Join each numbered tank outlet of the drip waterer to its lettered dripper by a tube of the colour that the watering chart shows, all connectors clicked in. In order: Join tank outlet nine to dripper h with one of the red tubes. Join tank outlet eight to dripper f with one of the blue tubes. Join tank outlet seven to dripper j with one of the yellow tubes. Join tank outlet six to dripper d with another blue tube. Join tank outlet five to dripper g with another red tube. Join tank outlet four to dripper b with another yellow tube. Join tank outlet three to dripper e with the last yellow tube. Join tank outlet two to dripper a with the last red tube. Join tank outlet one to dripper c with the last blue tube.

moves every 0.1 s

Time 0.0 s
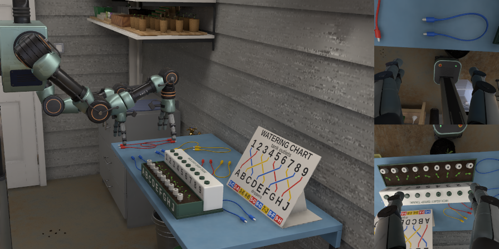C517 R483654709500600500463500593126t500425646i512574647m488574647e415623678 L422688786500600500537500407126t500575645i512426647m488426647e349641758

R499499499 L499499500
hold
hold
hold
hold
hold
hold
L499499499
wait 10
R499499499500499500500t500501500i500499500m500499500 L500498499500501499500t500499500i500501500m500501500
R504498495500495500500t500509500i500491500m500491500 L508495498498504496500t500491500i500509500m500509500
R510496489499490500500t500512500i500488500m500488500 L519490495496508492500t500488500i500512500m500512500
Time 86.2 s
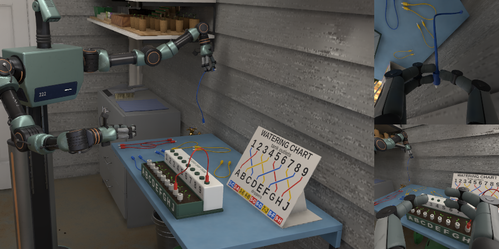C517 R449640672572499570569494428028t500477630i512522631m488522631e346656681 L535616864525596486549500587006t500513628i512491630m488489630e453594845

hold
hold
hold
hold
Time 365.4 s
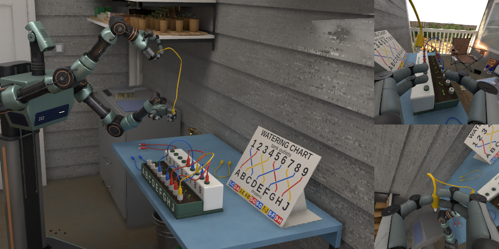C517 R474577753575551542489573433005t500486629i512507630m488510631e373603733 L476656765518514403402500481028t500523629i512478630m488478630e408692853

hold
hold
hold
hold
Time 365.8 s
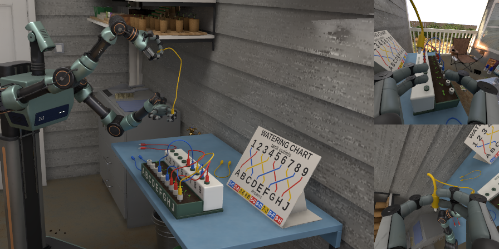C517 R474577753575551542489573433005t500486629i512507630m488510631e373603733 L477656764518514403402500481028t500523629i512478630m488478630e408692853

hold
hold
hold
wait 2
L500494499505500499500
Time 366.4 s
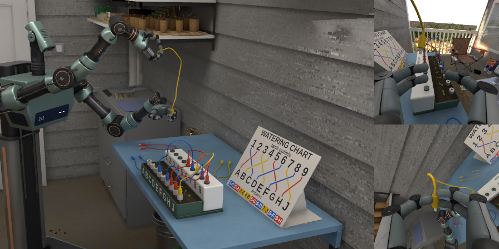C517 R474577753575551542489573433005t500486629i512507630m488510631e373603733 L477656764518514403402500481028t500523629i512478630m488478630e408692853

L503488498511499499500
L506480497518499499500
L508477497523499499500
L509473497527499498500
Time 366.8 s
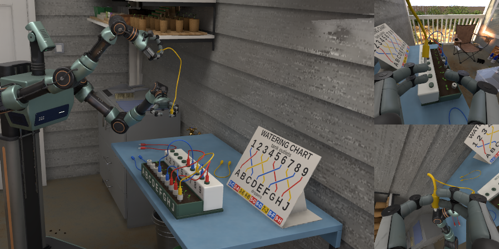C517 R474577753575551542489573433005t500486629i512507630m488510631e373603732 L479650764520535408402506481028t500523629i512478630m488478630e416684844

L510473495528498498500
L511472491528498498500
L511478487526498498500
L509492483517499499500
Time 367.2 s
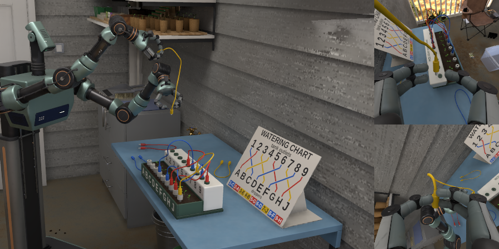C517 R474577753575551542489573433005t500486629i512507630m488510631e373603733 L485641761523565428403516483028t500523629i512478630m488478630e425663824

L506506480508500499500
L505512484
L503509489
L501505495
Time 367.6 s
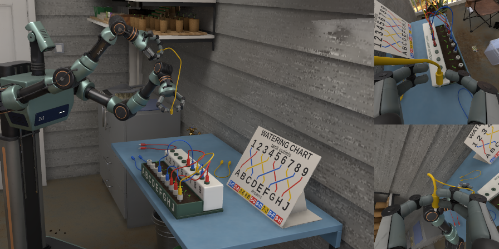C517 R474577753575551542489573433005t500486629i512507630m488510631e373603733 L487644754523570433403518485028t500523629i512478630m488478630e423660818

hold
hold
hold
hold
L496500503t500494500i500504500m500504500
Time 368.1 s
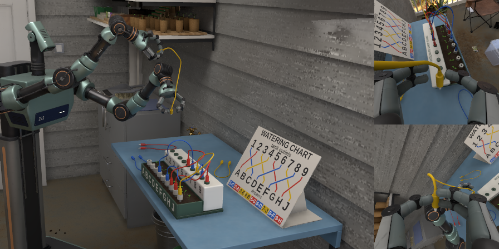C517 R474577753575551542489573433005t500486629i512507630m488510631e373603733 L487645754524570433403518484028t500523629i512478630m488478630e423661817

L494500505501499501500t500493500m500505500
L494500504i500505500m500505500
Li500505500m500505500
Lt500498500i500505500m500505500
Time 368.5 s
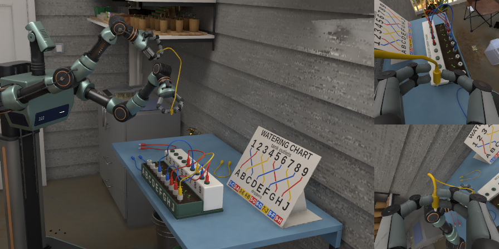C517 R474577753575551542489573433005t500486629i512507630m488510631e373603733 L486645755524571433403517484016t500516629i512483630m488483630e423662818

Lt500498500i500505500m500505500
Lt500497500i500505500m500505500
R498501499 L499499499t500497500i500505500m500505500
R498509494499495498500 L501504493497499499500t500501500i500505500m500500499
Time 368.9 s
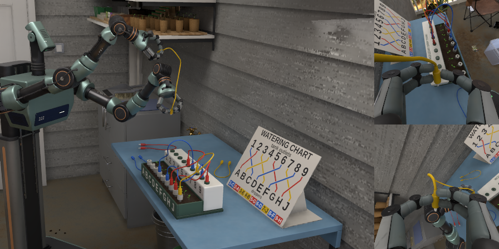C517 R474577753575551542489573433005t500486629i512507630m488510631e373604732 L486645755524571433403517484009t500515630i512489631m488488631e423662818

R498520487498489497500 L504510485494498498500t500495497i500504498m500504498
R498536477497482495500 L507519474489495497500t500489493i500507495m500509495
R496546471496477492500 L509524467486493496500t500485491i500510494m500512494
R493554464496475488500 L509530465483491495500i500510494
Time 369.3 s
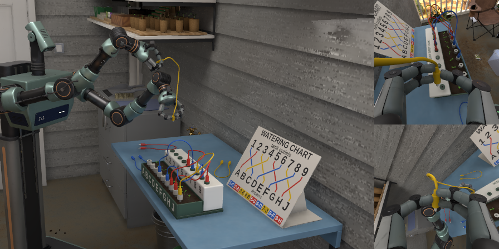C517 R473590746568548556509570429005t500486629i512507630m488510631e376615725 L489652746530561426405517476007t500513629i512490630m488489630e418669816

R490555462496477486500 L508530466481490494500
R488553461497482485500 L505529471481489494500m500512494
R487552460498485485500 L503527476481489495500
R486552459498488485500 L503526481481488495500
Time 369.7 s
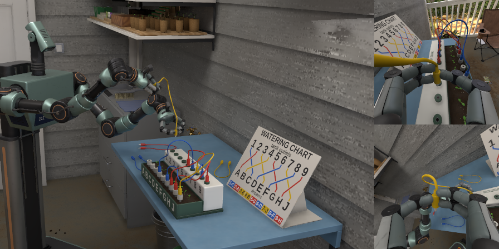C517 R469613730559538571542561433005t500486629i512507630m488510631e374636713 L492664733545537419411515458006t500513629i512491630m488489630e406684813

R485550459498491486500 L505524482482488495500
R483552459497493487500 L510523478486491497500
R481550461497494487500 L517518473492495498500
R480552463496496486500 L518514474
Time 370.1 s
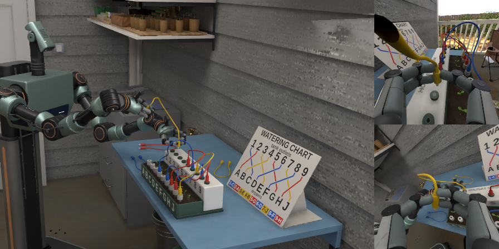C517 R463633713558530576560548436005t500486629i512507630m488510631e367653703 L497673724556520419417509445006t500513629i512491630m488489630e400688810

R479555464496497484500 L515511477499499499500
R478556469496498482500 L510507484
R479557474495499480500 L506504490500499500500
R483559482494502477500 L503501496
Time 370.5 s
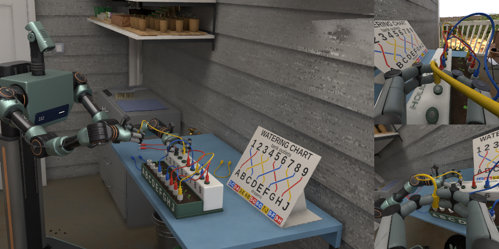C517 R454656700562520576571528435005t500486629i512507630m488510631e355670697 L502678716557519420418509444006t500513629i512491630m488489630e403682806

R489559490494505474500
R495554496494507476500
R499544499494509480500
R500532501496508486500
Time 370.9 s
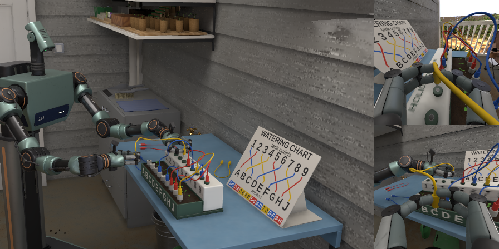C517 R452678696573504569569498427005t500486629i512507630m488510631e344686701 L503678715557519420418509443006t500513629i512491630m488489630e403681806

R498524502497506491500
R498512501498504495500
hold
hold
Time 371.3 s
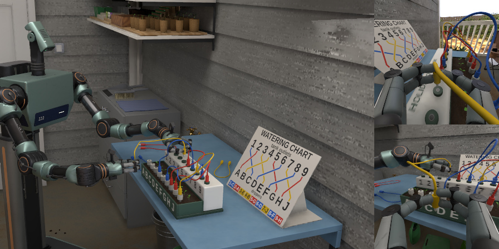C517 R452685696577500564564490423005t500486629i512507630m488510631e340690703 L503678715557519420418509443006t500513629i512491630m488489630e404681806

hold
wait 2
R501498502
R501498503 L499498502
R500498503
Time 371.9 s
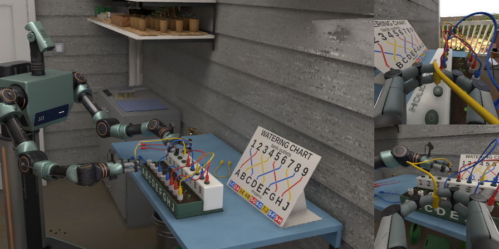C517 R452684696577500564564491424005t500486629i512507630m488510631e341690703 L503678715557519420418509443006t500513629i512491630m488489630e404681806

hold
L499499501
hold
L499500501
L499503501
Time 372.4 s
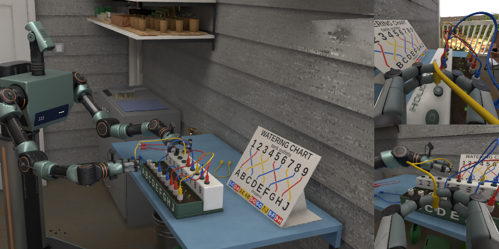C517 R452684697577500564564491423005t500486629i512507630m488510631e341690703 L503678715557519420418509443006t500513629i512491630m488489630e404681806

L498507500500500499500
L498508500
L498508501
L499506501
